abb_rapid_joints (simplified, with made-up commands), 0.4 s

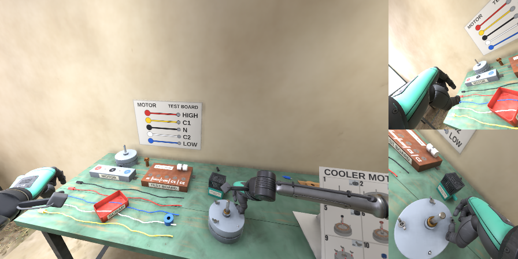R joints 88 62 -100 114 47 -58 70, 513 -216 891, -2 3 -100, 100 -5 -2, 11, tips 18 29 106, 18 65 108, 6 44 74, -10 40 66, -21 39 59. L joints -4 49 13 130 12 -58 43, 516 378 1030, 55 14 -82, -79 -21 -57, 9, tips 15 -29 125, 15 -63 125, 6 -44 74, -10 -40 66, -21 -39 60. Torso joints 274. Base. Camera 137 -9 1367, 92 -9 -37, -9 -100 1
T_ROB_R: MoveAbsJ [88.4,62.3,-100.1,113.7,46.5,-58.1,69.7], v10, fine, tool0;
T_ROB_R: g_MoveTo 10.7;
T_ROB_R: Set_thumb [17.7,28.8,106.3];
T_ROB_R: Set_index [17.7,65.4,107.9];
T_ROB_R: Set_middle [6.3,43.5,74.0];
T_ROB_R: Set_ring [-10.0,40.1,66.0];
T_ROB_R: Set_little [-21.4,38.6,59.2];
T_ROB_L: MoveAbsJ [-3.9,49.4,12.9,130.4,12.3,-58.1,43.1], v10, fine, tool0;
T_ROB_L: g_MoveTo 9.2;
T_ROB_L: Set_thumb [14.9,-29.3,124.6];
T_ROB_L: Set_index [15.4,-63.5,125.4];
T_ROB_L: Set_middle [6.2,-43.6,74.5];
T_ROB_L: Set_ring [-9.5,-40.3,66.5];
T_ROB_L: Set_little [-21.3,-38.8,60.0];
Set_torso [274.1];
Set_base [0.0,0.0,0.0];

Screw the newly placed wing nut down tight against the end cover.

T_ROB_R: MoveAbsJ [94.9,64.2,-97.2,116.6,54.8,-63.7,65.4], v200, fine, tool0;
T_ROB_R: g_MoveTo 10.8;
T_ROB_R: Set_thumb [17.7,28.3,106.3];
T_ROB_R: Set_index [17.6,65.3,107.9];
T_ROB_R: Set_middle [6.3,43.4,73.8];
T_ROB_R: Set_ring [-10.1,39.9,65.6];
T_ROB_R: Set_little [-21.2,38.6,59.2];
T_ROB_L: MoveAbsJ [-3.9,49.4,12.7,130.2,12.1,-57.9,43.2], v10, fine, tool0;
T_ROB_L: g_MoveTo 9.4;
T_ROB_L: Set_thumb [14.9,-29.1,124.6];
T_ROB_L: Set_index [14.9,-63.4,125.5];
T_ROB_L: Set_middle [6.1,-43.4,73.6];
T_ROB_L: Set_ring [-9.5,-40.3,66.0];
T_ROB_L: Set_little [-21.1,-38.7,59.9];
Set_torso [275.2];
Set_base [0.0,0.1,0.0];
